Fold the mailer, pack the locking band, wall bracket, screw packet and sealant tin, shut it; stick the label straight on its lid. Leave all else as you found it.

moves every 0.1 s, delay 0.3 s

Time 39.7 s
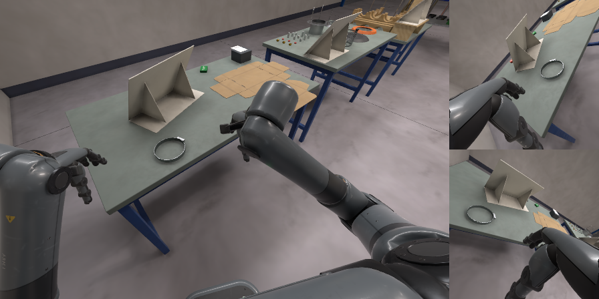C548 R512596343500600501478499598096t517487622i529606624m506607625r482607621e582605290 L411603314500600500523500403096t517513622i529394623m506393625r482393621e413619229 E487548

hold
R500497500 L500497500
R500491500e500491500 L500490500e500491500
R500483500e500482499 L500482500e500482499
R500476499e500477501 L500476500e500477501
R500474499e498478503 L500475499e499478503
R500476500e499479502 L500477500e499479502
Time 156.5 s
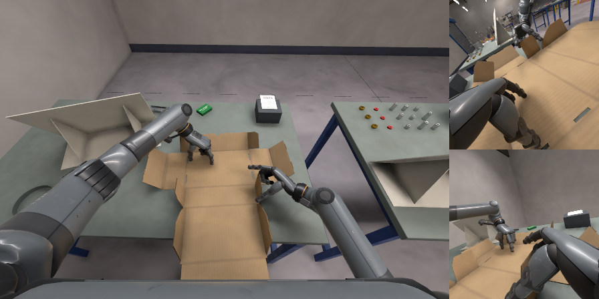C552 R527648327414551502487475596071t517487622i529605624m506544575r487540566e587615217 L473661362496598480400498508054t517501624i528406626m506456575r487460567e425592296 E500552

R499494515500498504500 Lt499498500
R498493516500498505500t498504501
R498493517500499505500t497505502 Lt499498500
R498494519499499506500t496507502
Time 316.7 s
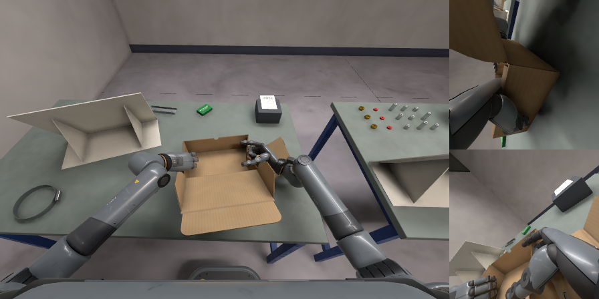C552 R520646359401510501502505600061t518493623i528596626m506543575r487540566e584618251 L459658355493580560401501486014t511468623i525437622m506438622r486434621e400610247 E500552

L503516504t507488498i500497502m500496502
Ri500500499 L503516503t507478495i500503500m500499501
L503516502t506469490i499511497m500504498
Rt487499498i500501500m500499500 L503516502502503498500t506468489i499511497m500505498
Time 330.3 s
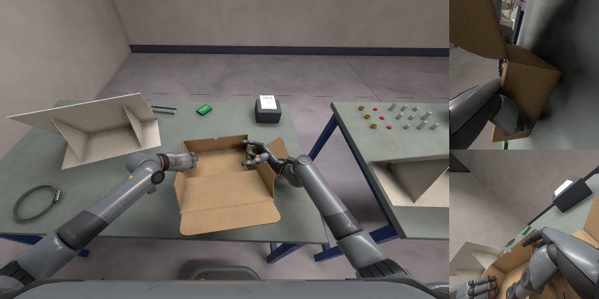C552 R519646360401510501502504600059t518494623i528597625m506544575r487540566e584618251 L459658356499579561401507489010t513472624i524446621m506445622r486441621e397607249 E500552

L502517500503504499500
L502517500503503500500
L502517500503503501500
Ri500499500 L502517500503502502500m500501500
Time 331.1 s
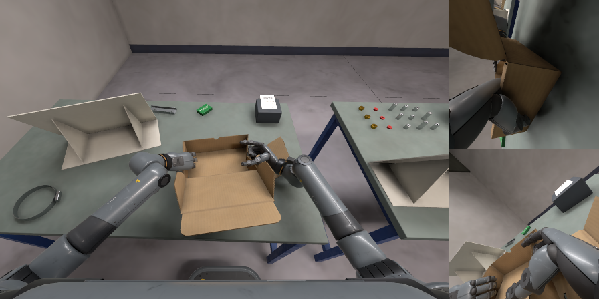C552 R520646360401510501502505600060t518494622i528596626m506544574r487540566e584618251 L458659355488580559402498482004t512466623i524446621m506445621r486441621e402611247 E500552

Ri500501500
hold
hold
Ri500499500
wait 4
Rm500501500
hold
hold
hold
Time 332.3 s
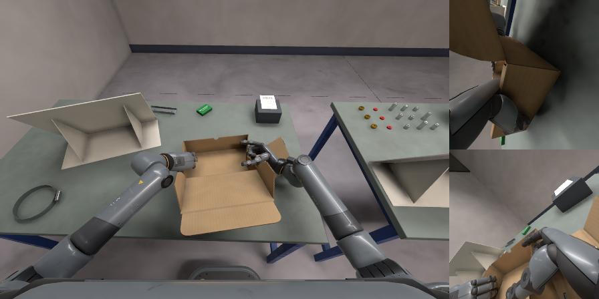C552 R520646359401510501502505600060t518493622i528596626m506544575r487540566e584618251 L458659355486579559402496481004t512465623i524446621m506445621r486441621e403612247 E500552

hold
hold
Rm500499500
hold
hold
Rm500500499
Ri500499500
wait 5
Rm500500501
Ri500499501
hold
hold
Ri500498500
Ri500499500
Ri500500499
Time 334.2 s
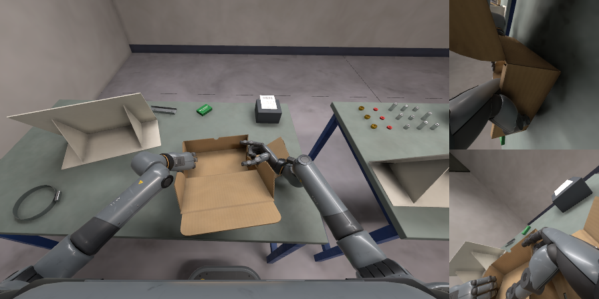C552 R520646359401510502502505600060t518493622i528595626m506544575r487540566e584618251 L458659355486579559402496481004t512465623i524446621m506445621r486441621e403612247 E500552

Ri500501500
Ri500502500
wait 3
Ri500500499
Ri500501499
Ri500502499
hold
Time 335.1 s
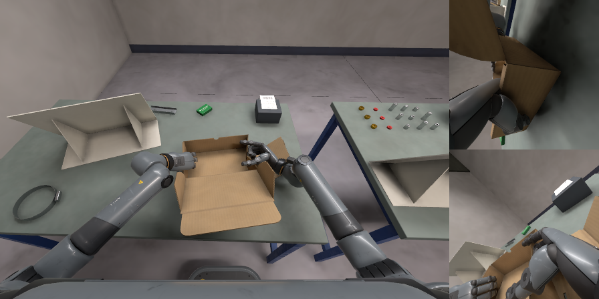C552 R520646359401510501502505600061t518493622i528597626m506544575r487540566e584618251 L458659355486579559402496481004t512465623i524446621m506445621r486441621e403612247 E500552

hold
Ri500501500m500500499
Ri500500501
Ri500499500
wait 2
Ri500501500 L501513500t505480493i500505498m500501499
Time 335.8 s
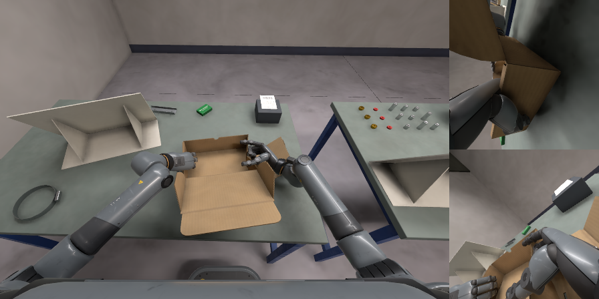C552 R520646359401510501502505600062t518494622i528599626m506544575r487540566e584618251 L458659355486579559402496481004t512465623i524446621m506445621r486441621e403612247 E500552

Ri500501500m500500501 L501509500t500501500i500501500m500501500
L502505500i500499500m500499500r500499500
Ri500499500 L501501500t500501499i500498500m500498500r500498500
L501494501t500500499i500498500m500497500r500497500
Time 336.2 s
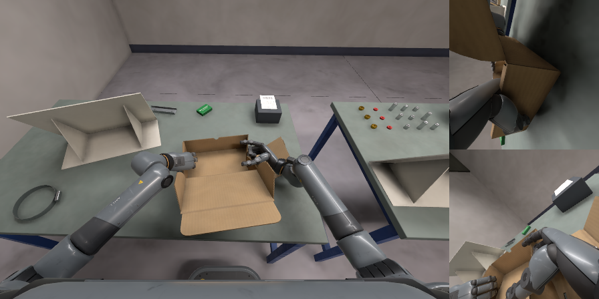C552 R520646359401510501502505600061t518493622i528597626m506544574r487540566e584618251 L458659355486580559402496481005t512466623i524446621m506444621r486441621e403612246 E500552

L501487501t500501499i500498500m500497500r500496500
L500475502t502510500i501488502m500490502r499491500
L500466502t504510501i502483503
L500460503t504507501i502482502m500492502
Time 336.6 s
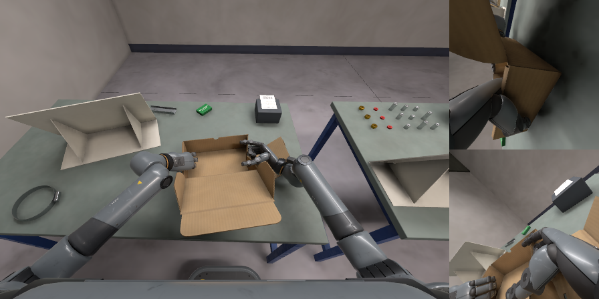C552 R520646359401510501502505600061t518493622i528596626m506544575r487540566e584617250 L458656354486579560402496482011t512469623i525442621m506442621r486438621e402611245 E500552

L502462503498500500500t503501500i501488501m500496501e494493509
L514476502492501498500t501499500i500499500e502497519
L526492502485501496500i499505501m500498501
Rm500500499 L531500502481501496500i499508501
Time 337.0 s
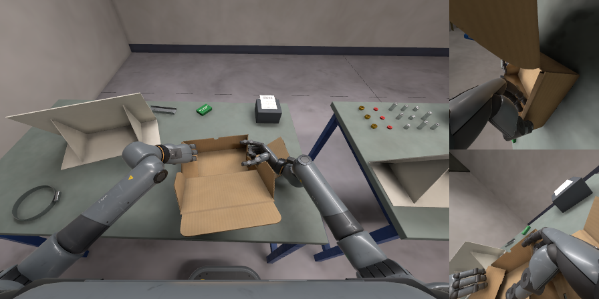C552 R520646359401510501502505600061t518493622i528596626m506544575r487540566e584617250 L458640354486578560402496482034t516478623i526424624m506432624r485430621e398608248 E500552

Ri500499500 L531502502480501496500i499506500
L531502501481501495500
L529505501482501495500
L519522502488501497500
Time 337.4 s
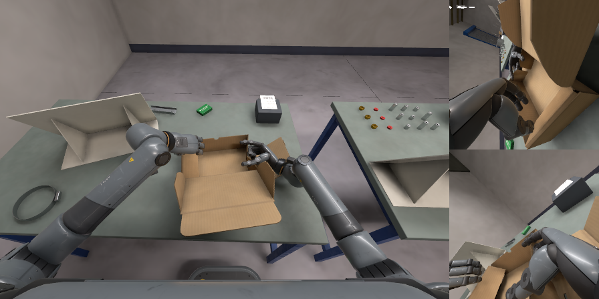C552 R520646359401510501502505600061t518493622i528596626m506544575r487540566e584618250 L469636353491590542401497484032t516477623i526428625m506430625r485430621e403607262 E500552

L509541502494501499500
L503548502
Ri500500501m500500501 L500546502
L500537502
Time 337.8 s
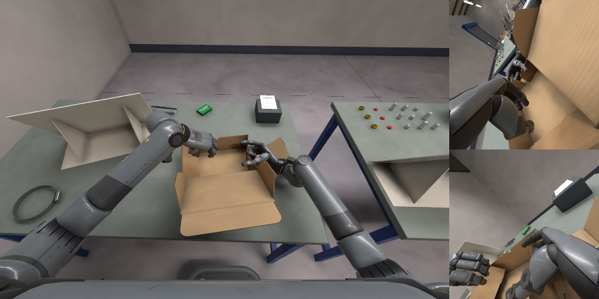C552 R519646359401510501502505600060t518493622i528595626m506544574r487540566e584618250 L479645352497598521401499486031t516477623i526430625m506430625r485430621e410608268 E500552

Ri500499500 L500526502
L500515502
Ri500500499
Ri500502500 Lt501500501i500498501
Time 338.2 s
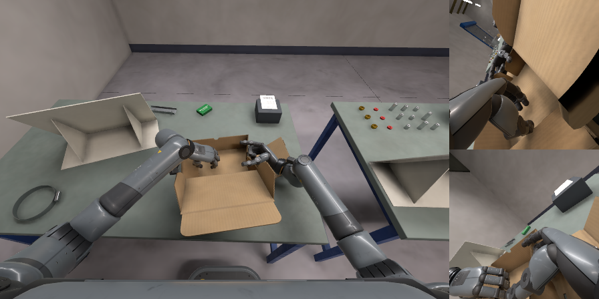C552 R520646359401510502502505600061t518492622i528596626m506544575r487540566e584617250 L480660352497598520401500486031t516477623i526430624m506430625r485430621e412611266 E500552

Ri500502500 Li500497501
hold
hold
Ri500501500 Li500496502
Lt501500500
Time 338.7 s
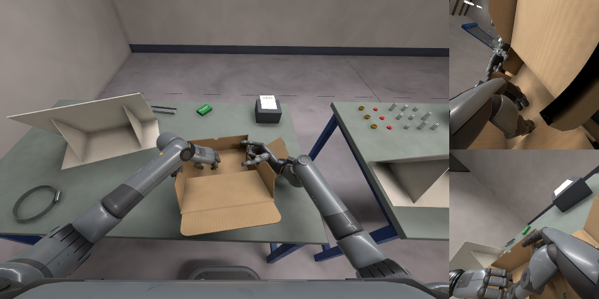C552 R520646359401510501502505600061t518493622i528596626m506544575r487540566e584618251 L480660353498598521401501486029t517476624i525432624m506430625r485430621e412611267 E500552

hold
Lt500500499i500495501
Ri500501499 Li501494501
hold
Ri500502499 Lt500501500
Lt500502500i501493501
Rm500500499
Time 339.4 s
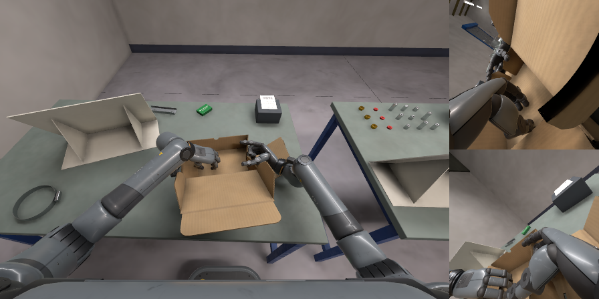C552 R520646359401510501502505600061t518493622i528597625m506544575r487540566e584618251 L480660353498598521401501486028t517475623i525432624m506430625r485430621e412611267 E500552

Ri500501500
Ri500499500
Lt499501501i501493502
hold
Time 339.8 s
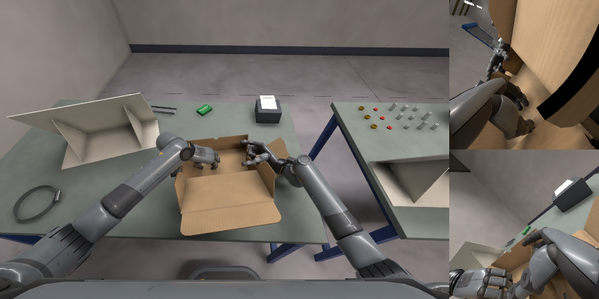C552 R520646359401510501502504600061t518493622i528598625m506544575r487540566e584618251 L480660353498598521401501486030t517476623i526431624m506430625r485430621e412611267 E500552

Ri500499501 Li501492502
Rm500499500
Ri500498501
Ri500498500
hold
Ri500500499m500501500 Li501491502
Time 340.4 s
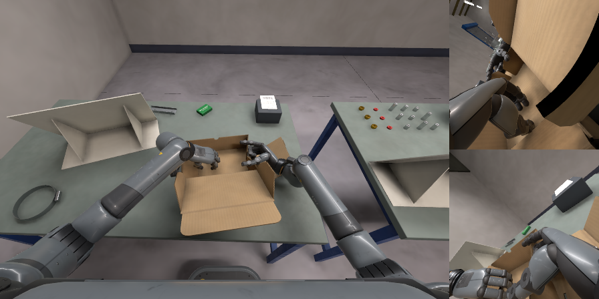C552 R520646359401510501502505600061t518493622i528597626m506543575r487540566e584618251 L480660353498598521401501486030t516477624i526431625m506430625r485430621e412611267 E500552

Ri500501500 Lt500500499i501491501
hold
Li501491501
Ri500499500
Ri500499500m500500501
Li501491502
Lt500501501
hold
hold
Rt487501499 Li501490501
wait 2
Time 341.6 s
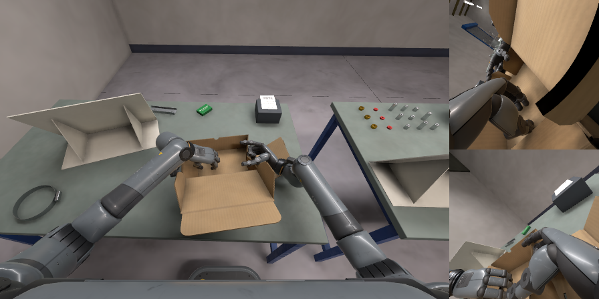C552 R520646359401510501502505600061t518492623i528596626m506544575r487540566e584618251 L480660353498598521401501486031t517477624i526430624m506430625r485430621e412611267 E500552

hold
hold
Rm500499499 Lt501500500
Li501490502
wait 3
Ri500499500m500501500 Lt500501499
hold
hold
Rm500500501 Lt500501500
hold
hold
Ri500499500
Lt499501501
hold
hold
Ri500499501
Ri500498501
Lt500499500i501489501
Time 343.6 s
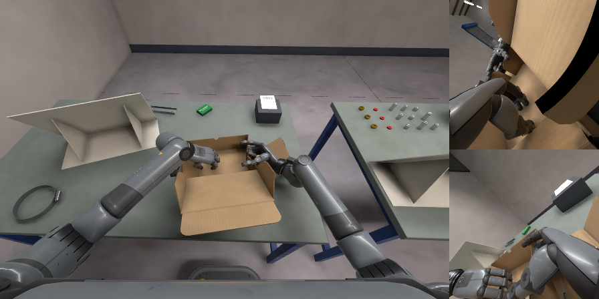C552 R520646359401510501502505600060t518492623i528595626m506544575r487540566e584618251 L480660353498598521401501486031t517477624i526430625m506430625r485430621e412611267 E500552

hold
Ri500499500
hold
Ri500501500
hold
Ri500501500
Li501490502
Ri500501499
Lt501500499
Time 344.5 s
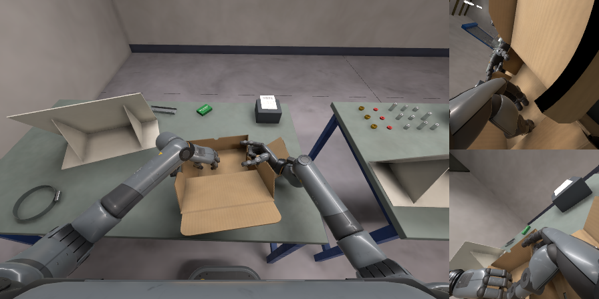C552 R520646359401510501502505600061t518492623i528596626m506544575r487540566e584618251 L480660353498598521401501486030t517476624i526430625m506430625r485430621e412611267 E500552

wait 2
Lt500501500
Rm500500499 Lt500502500
Ri500499500
Ri500499501 Lt500502501
Ri500499501
Ri500498501
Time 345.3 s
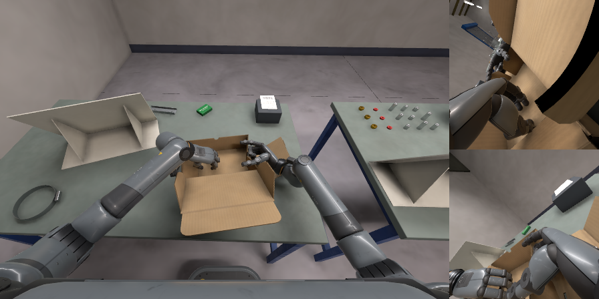C552 R520646359401510501502505600061t518492623i528596625m506544575r487540566e584618251 L480660353498598521401501486030t517476623i526430625m506430625r485430621e412611267 E500552

Li501489501
Ri500498500
Ri500499500
hold
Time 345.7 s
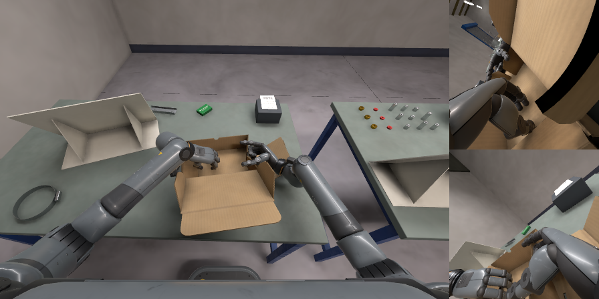C552 R520646359401510501502505600061t518492623i528595626m506544574r487540566e584618251 L480660353498598521401501486031t517477624i526430625m506430625r485430621e412611267 E500552

Ri500501500
Lt499500500
hold
Rm500500501
Ri500501500
Lt500499500
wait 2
Li501490502
Ri500501499 Lt501500500
hold
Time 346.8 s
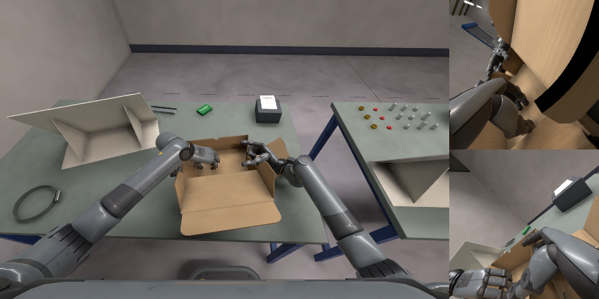C552 R520646359401510501502505600062t518492623i528597626m506544575r487540566e584618251 L480660353498598521401501486030t516476624i526430624m506430625r485430621e412611267 E500552

Lt501501500
hold
Rm500500499
Ri500500501
Ri500499500
Ri500498500
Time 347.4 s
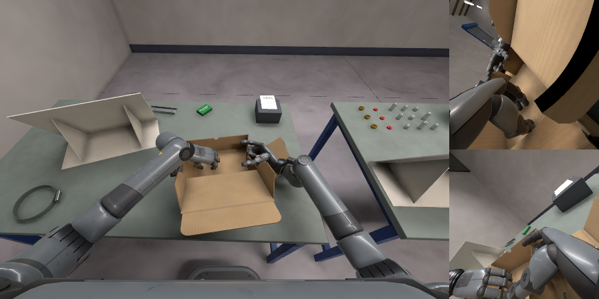C552 R520646359401510501502504600062t518493623i528598625m506544575r487540566e584618251 L480660353498598521401501486030t517476624i526430625m506430625r485430621e412611267 E500552

Ri500498500
Lt500501500
Ri500499500 Li501489501
hold
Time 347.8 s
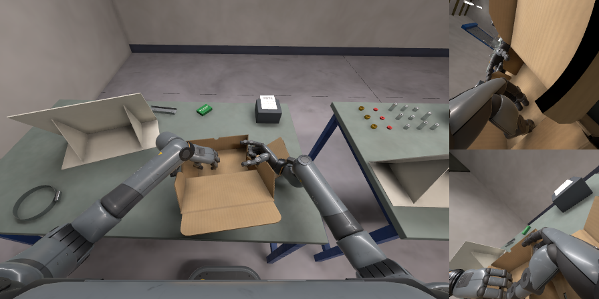C552 R520646359401510501502505600061t518493623i528595626m506544575r487540566e584618251 L480660353498598521401501486030t517476624i526430625m506430625r485430621e412611267 E500552

hold
Ri500499501m500500501 Lt499501500
hold
Ri500498501
L501507502t500504499i501486501m500497500r500497500
Rt487502498 L501493501499499501500t500511499i502479500m500492500r499491500
Ri500499500 L501476500t500518499i503472499m500487500r499487500e497499499
Ri500501499 L501459502t500520499i501488499m500487500r499487500
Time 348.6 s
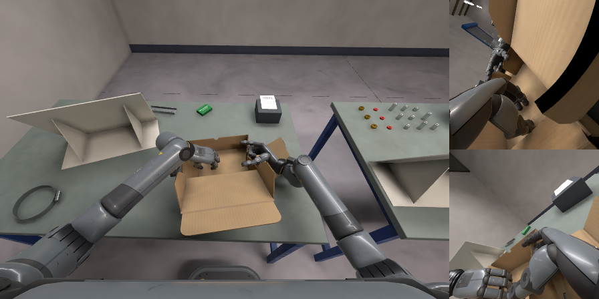C552 R520646359401510501502505600061t518492623i528595626m506544575r487540566e584618251 L480660353498598521401501486031t516477624i526430624m506430625r485430621e412611267 E500552

Ri500502499 L500453503t500513500i500502500
Ri500503499 L496451504t500502501i499509501
Rm500500499 L490453505t500496501i499507500
L483465505498501495500
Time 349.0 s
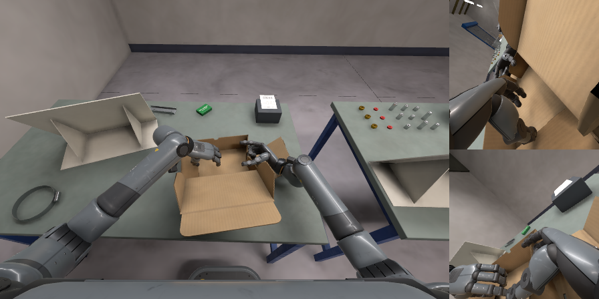C552 R520646359401510501502505600060t518493622i528594626m506544575r487540566e584617250 L480647352497598521401500485068t516495622i528405624m506416625r484416621e410609268 E500552

L479478503497501489500t500497500
Ri500501500 L475487502496501486500
L473492501495502484500
Ri500500501 L472495501495502483500
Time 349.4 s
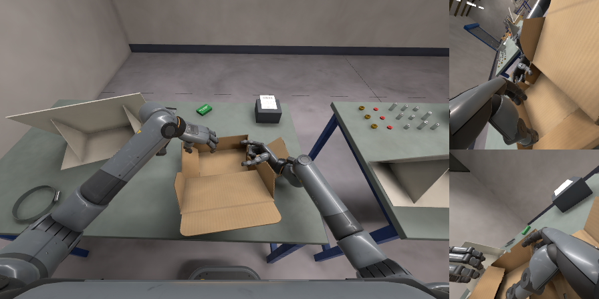C552 R519646359401510501502505600060t518493622i528596626m506544575r487540566e584618250 L474629352502598520401505486064t517494623i527414625m506414625r484414621e405605269 E500552

Ri500499500m500499500 L473496501495501483500
Rt486501499 L473495501495501483500
Ri500499500 L473495501496501483500
Ri500502500 L471500500498499484500
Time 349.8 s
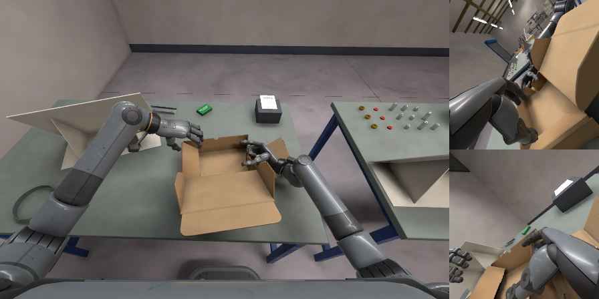C552 R520646359401510501502505600061t518493622i528597626m506544575r487540566e584618250 L464624351527595514405528488063t517493623i527414624m506414625r484414621e402605263 E500552

Rm500501500 L469504499499496485500
L468508498501493485500
Ri500501499 L467512497502491486500
L471517497502491488500
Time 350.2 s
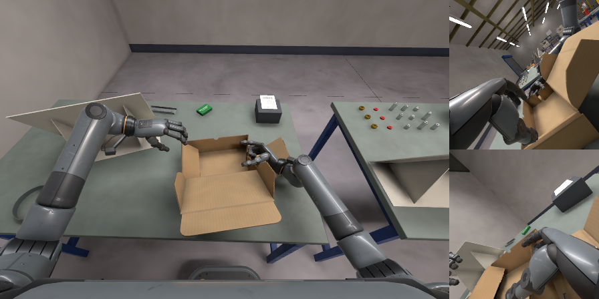C552 R520646359401510501502505600062t518492622i528596626m506543575r487540566e584617250 L452622350550586511415551486063t517493623i527414624m506414625r484414621e401607257 E500552

Ri500502499 L477522499502492490500
L487532500501495492500
Ri500501500m500499500 L495538502501499494500
L500526503
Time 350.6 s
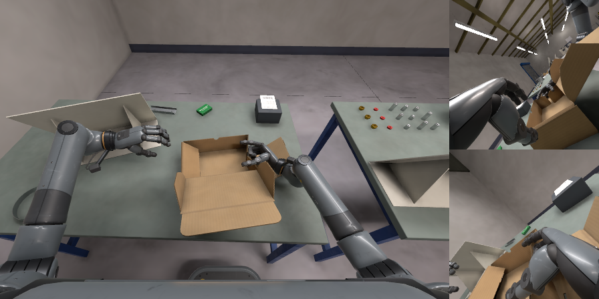C552 R520646359401510501502505600062t518492622i528596625m506544575r487540566e584618250 L439627348564574521430568478063t517493623i527414624m506414625r484414621e404611249 E500552

Ri500499500 L501509503
hold
hold
hold
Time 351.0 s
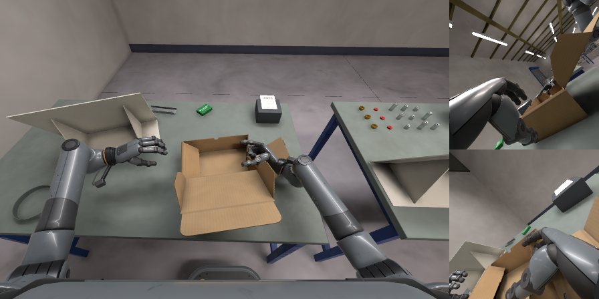C552 R520646359401510501502505600062t517492622i528597626m506544575r487540566e584617250 L436638347569568524436573478063t517493623i527414624m506414625r484414621e407613250 E500552

Ri500500501
Ri500499500
Ri500498500
hold
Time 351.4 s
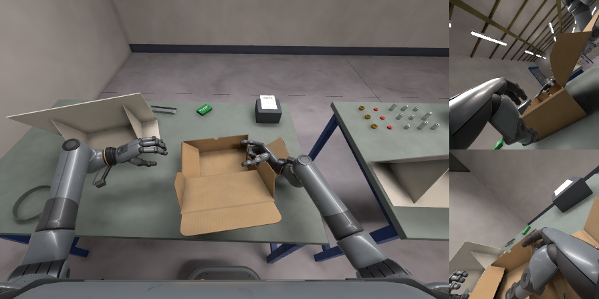C552 R520646359401510501502505600062t517492622i528596626m506543575r487540566e584618250 L436638348569568524435573478063t517493623i527414624m506414625r484414621e407613250 E500552

Rm500501500
hold
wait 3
Ri500499501
hold
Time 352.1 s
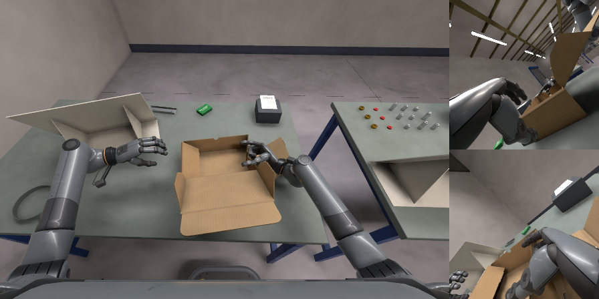C552 R520646359401510501502505600061t518492622i528594626m506544575r487540566e584618250 L436638348569568524435573478063t517493623i527414624m506414625r484414621e407613250 E500552

hold
hold
Ri500500499
hold
Ri500502499
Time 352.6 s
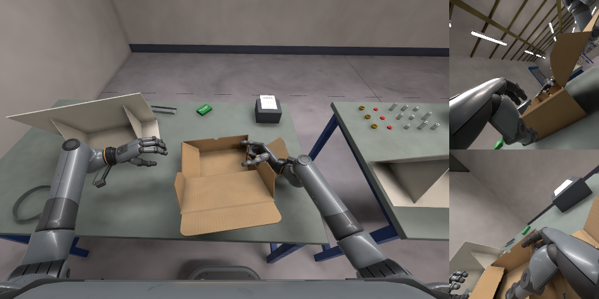C552 R520646359401510501502505600061t518492622i528594627m506544575r487540566e584617250 L436638348569568524435573478063t517493623i527414624m506414625r484414621e407613250 E500552

hold
Ri500502500m500499500
hold
Ri500500501
hold
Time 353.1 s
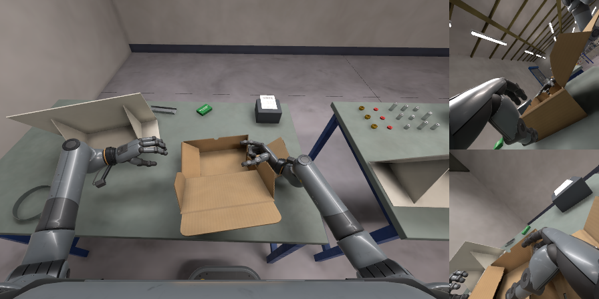C552 R520646359401510501502505600061t518492622i528595626m506544575r487540566e584617250 L436638348569568524435573478063t517493623i527414624m506414625r484414621e407613250 E500552

Ri500499500
Ri500499500
Ri500500499
Ri500502499
hold
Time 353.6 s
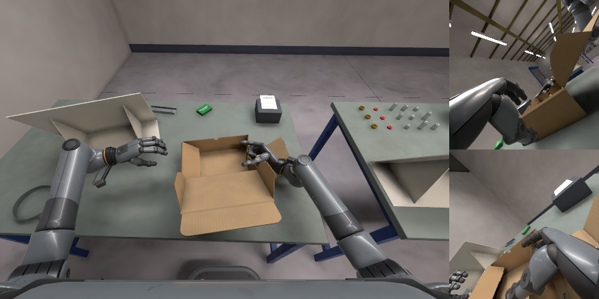C552 R520646359401510501502505600061t518492622i528594626m506543575r487540566e584617250 L436638348569568524435573478063t517493623i527414624m506414625r484414621e407613250 E500552

Ri500502500
Rm500501500
hold
Ri500499500
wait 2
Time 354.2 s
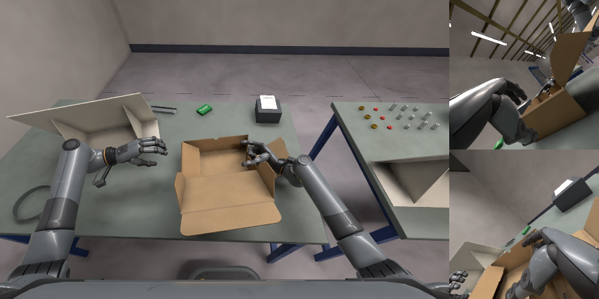C552 R520646359401510501502505600062t518492622i528596626m506544575r487540566e584618250 L436638348569568524435573478063t517493623i527414624m506414625r484414621e407613250 E500552

hold
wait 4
Rm500499500
hold
hold
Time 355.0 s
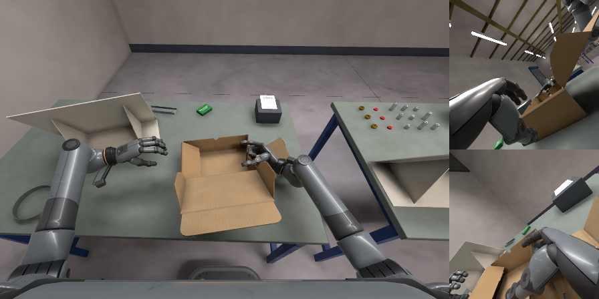C552 R520646359401510501502505600061t518492622i528595626m506544575r487540566e584618250 L436638348569568524435573478063t517493623i527414624m506414625r484414621e407613250 E500552

Ri500499500
hold
hold
Rm500500501
hold
Rm500501500
Rm500501500
hold
Ri500499501
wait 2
